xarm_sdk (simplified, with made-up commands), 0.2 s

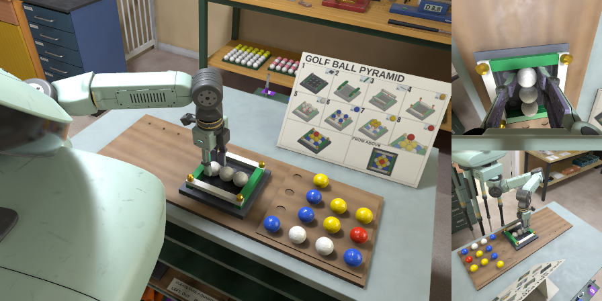R 634 -133 69, 11 -4 -99, 93 -34 12, 38. Base. Camera -50 -296 703, 75 14 -64, 22 -98 4
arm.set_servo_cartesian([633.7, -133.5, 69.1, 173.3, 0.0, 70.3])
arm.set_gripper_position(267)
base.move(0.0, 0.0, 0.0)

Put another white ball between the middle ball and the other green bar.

arm.set_servo_cartesian([633.7, -133.4, 69.0, 172.8, 0.0, 70.3])
arm.set_gripper_position(373)
base.move(0.1, 0.0, 0.0)
